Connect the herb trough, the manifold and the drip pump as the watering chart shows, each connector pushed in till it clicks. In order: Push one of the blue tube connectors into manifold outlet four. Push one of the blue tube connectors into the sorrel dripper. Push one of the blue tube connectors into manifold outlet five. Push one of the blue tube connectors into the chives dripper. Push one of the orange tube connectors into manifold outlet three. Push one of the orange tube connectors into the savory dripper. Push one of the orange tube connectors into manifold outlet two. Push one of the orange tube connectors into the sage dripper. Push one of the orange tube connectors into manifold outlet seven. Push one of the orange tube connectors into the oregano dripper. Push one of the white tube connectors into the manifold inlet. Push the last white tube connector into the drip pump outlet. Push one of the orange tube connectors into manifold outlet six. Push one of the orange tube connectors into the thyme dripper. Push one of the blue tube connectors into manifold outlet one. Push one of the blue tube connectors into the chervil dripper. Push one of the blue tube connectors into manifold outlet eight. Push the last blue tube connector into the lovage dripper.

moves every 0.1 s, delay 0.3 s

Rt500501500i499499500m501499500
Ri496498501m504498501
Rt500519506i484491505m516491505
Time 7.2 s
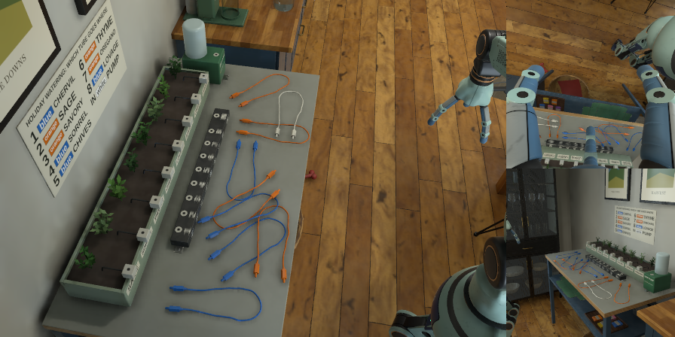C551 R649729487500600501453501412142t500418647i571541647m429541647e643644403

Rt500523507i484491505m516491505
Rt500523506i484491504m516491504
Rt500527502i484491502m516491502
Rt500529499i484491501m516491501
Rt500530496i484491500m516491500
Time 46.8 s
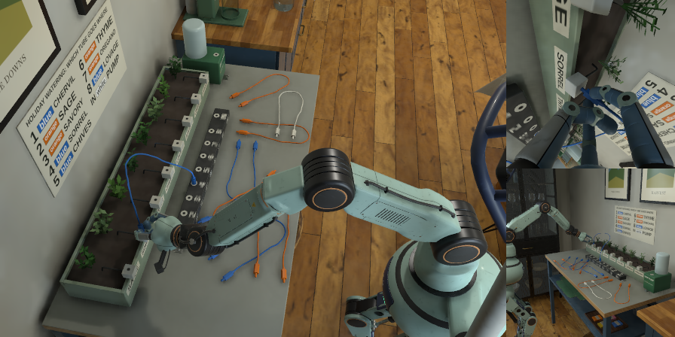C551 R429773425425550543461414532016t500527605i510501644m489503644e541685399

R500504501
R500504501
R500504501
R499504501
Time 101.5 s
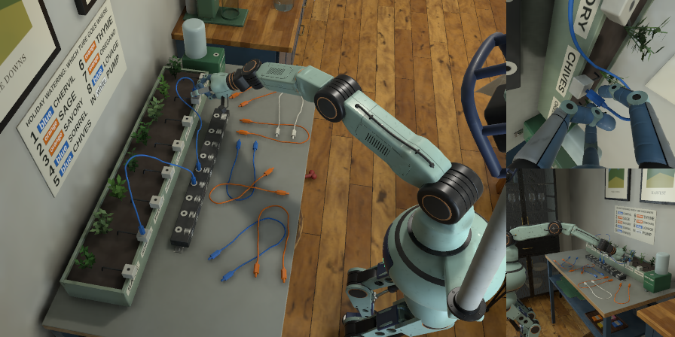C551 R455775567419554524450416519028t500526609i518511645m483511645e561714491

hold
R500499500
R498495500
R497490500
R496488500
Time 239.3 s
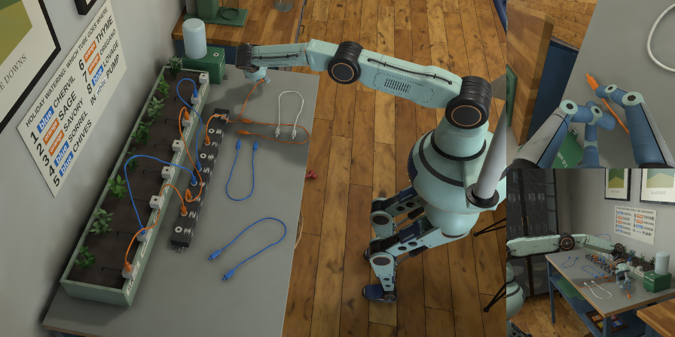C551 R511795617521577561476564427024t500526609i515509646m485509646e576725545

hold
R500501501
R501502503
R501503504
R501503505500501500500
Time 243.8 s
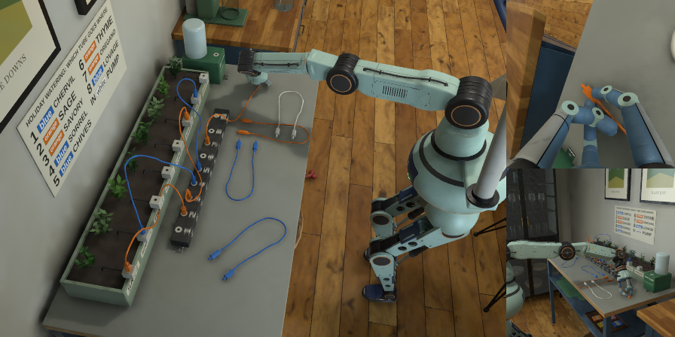C551 R513803623522576561475565428017t500527603i510503645m488505644e577739549

Rt500500499
hold
hold
hold
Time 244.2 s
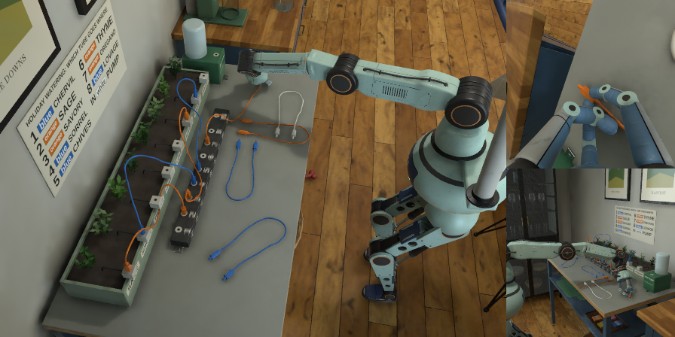C551 R513803623522576561475565428017t500527605i511500644m489502643e577739549

hold
R500489500
R498476500498501502500
R491465496493503509500t500500501
R484462491487505518500t500500502
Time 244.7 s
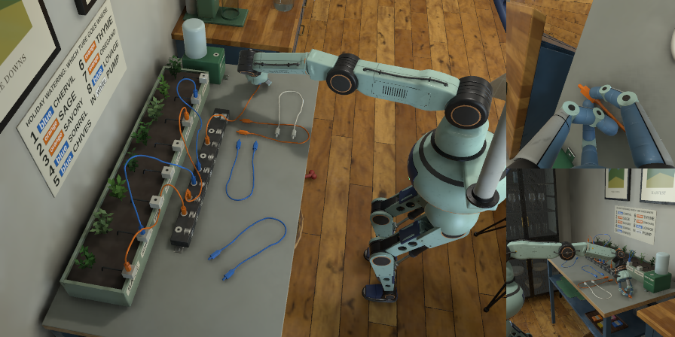C551 R513803623522576561475565428017t500527603i510501644m488502643e577739549

R478465488482507524500t500500501
R476474487480508527500t500499498
R474480487480510528500
R474481486479512527500
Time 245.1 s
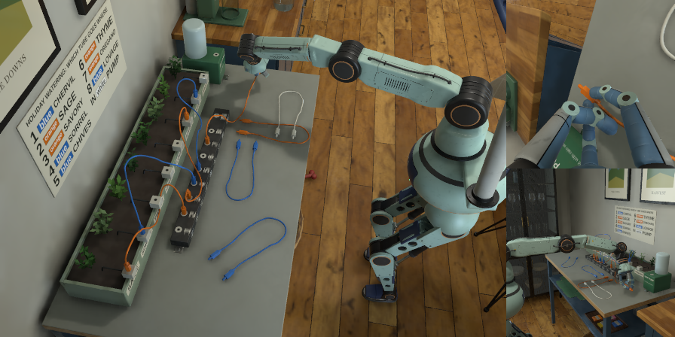C551 R509790621513584552464553424017t500527604i510501644m488502643e578724550

R474482486479513526500
R474482487479514526500
R473482486479515526500
R473482485479516525500
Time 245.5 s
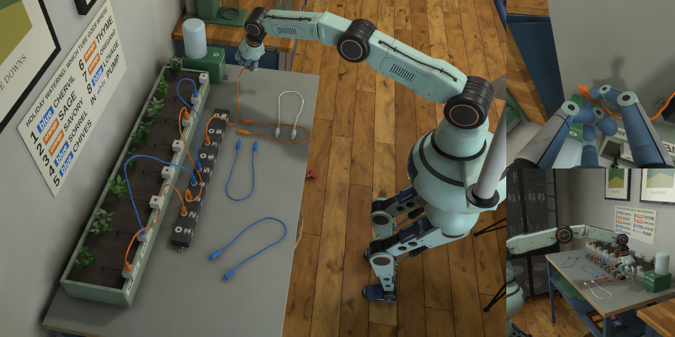C551 R498781614482595526439510422016t500526602i510501644m488503643e583710554

R472482485479517523500
R472483485478519522500
R472484485478520521500
R471485484478520520500
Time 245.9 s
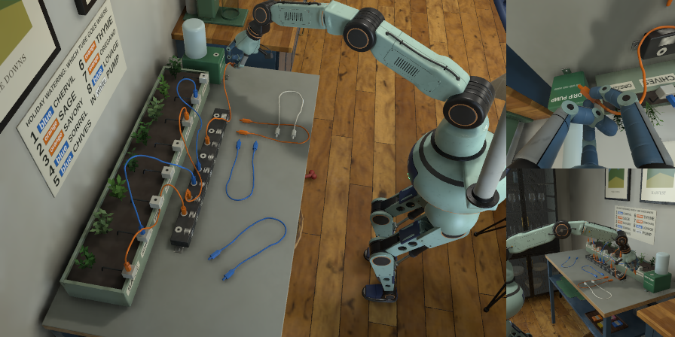C551 R485773607451587506428463441016t500526602i510501644m489503643e587702556

R468491484479520518500
R466499486481518515500
R473509491487511509500
R483514497495504504500
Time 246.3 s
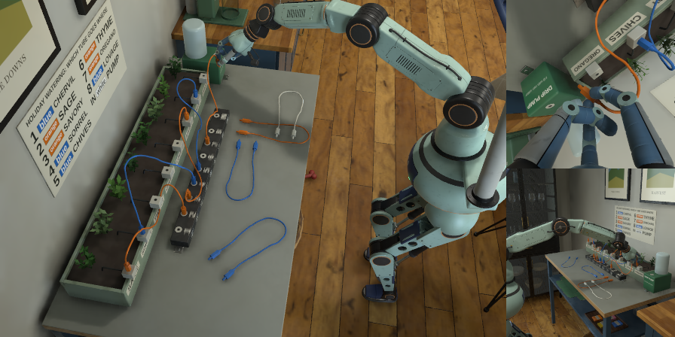C551 R472764600427568498433428480016t500526602i510501644m489503643e588699555

R492510499
R497504500
hold
hold
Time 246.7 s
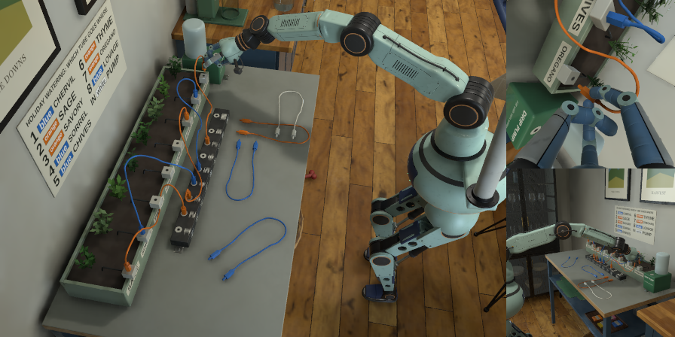C551 R461766596418557500443418506016t500526602i510501644m489503643e584706553

hold
hold
R500502501499500500500
R500503501498500500500
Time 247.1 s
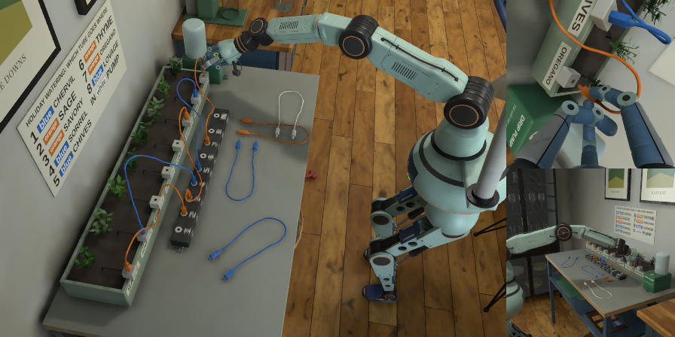C551 R460767596418557500443418506016t500526603i510501644m489503643e584708553

R500504501498500500500
R499504501498500500500
R499505501
R500505500
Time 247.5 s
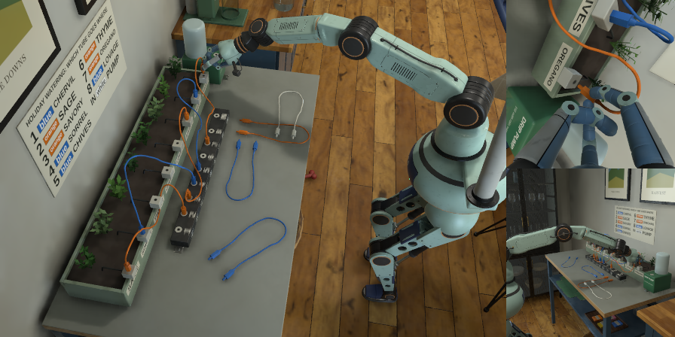C551 R460768596418557499443418507016t500526602i510501644m489503643e583709554

R500504500
R500504500
R500505500
R501505500
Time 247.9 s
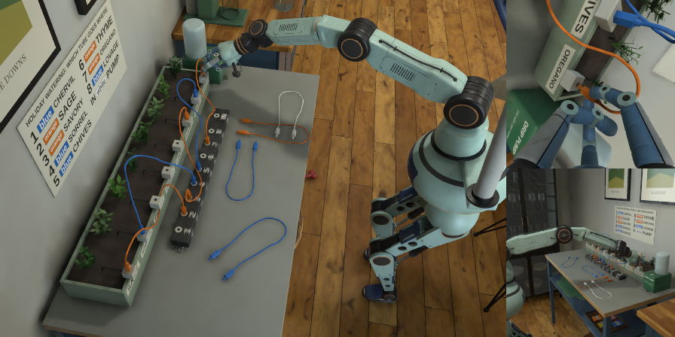C551 R460770596418557498443418508016t500526602i510501644m489503643e583711555

R501506500
R501506500
R500507499
R499507500
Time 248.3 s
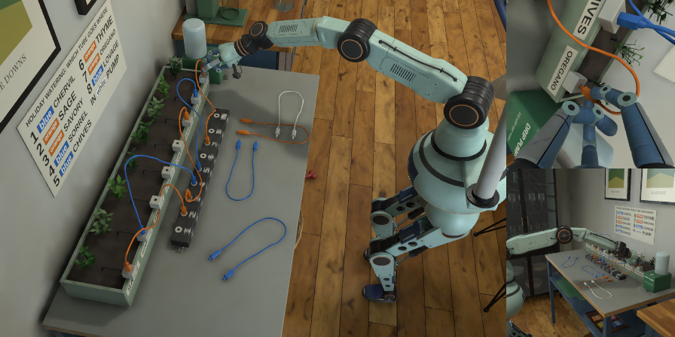C551 R460772596418557498443418508016t500526602i510502644m488504643e583711555

R499507500499500500500
R500501500500500500500
hold
hold
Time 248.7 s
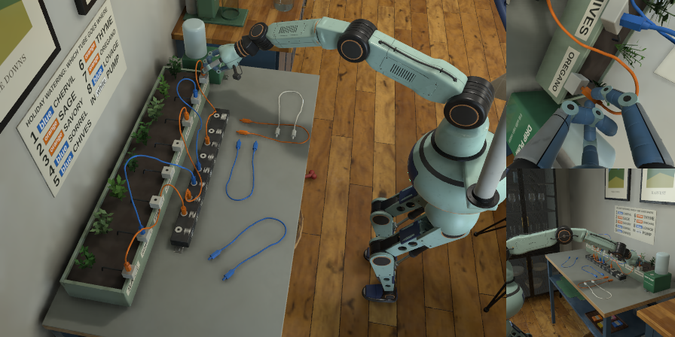C551 R460773596417556498444418508017t500526602i510504644m489505644e583712555

hold
hold
hold
R501501499499500500500t500499502i501502499m499501498
Ri506503499m494503499
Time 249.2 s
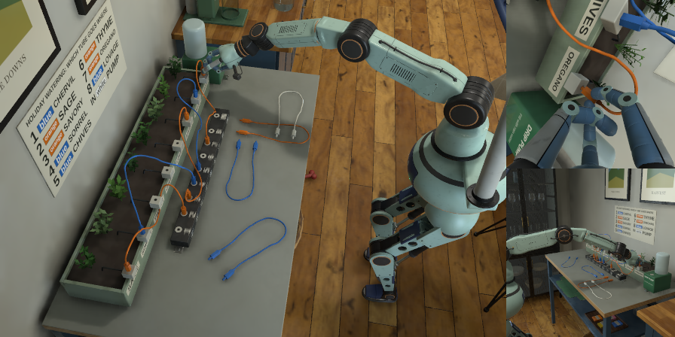C551 R460773596417556498444418508017t500526602i510503644m488504643e583712555

Rm494503499
Rt500500502i506503499m494503499
Ri505504502m496504502
R500500500t500501502i502503503m499502503
Rt500500502i500502503m503500502
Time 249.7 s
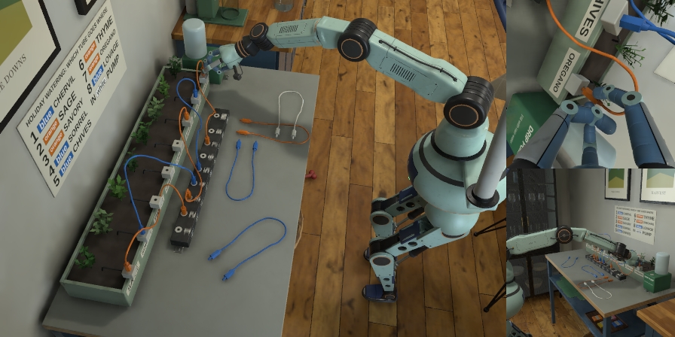C551 R461773596417556498444418509022t500525604i514505643m484507642e583711555

Rt500500503m503500502
Rm502500502
hold
hold
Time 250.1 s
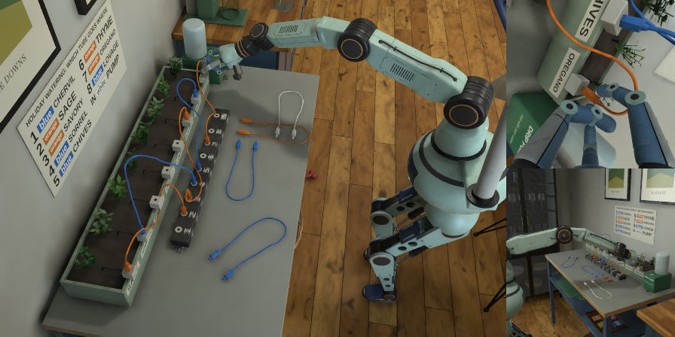C551 R461773596417556498444418509028t500526607i518509646m481510645e583711555

R498497500
R497493499
R498492499
R498492499
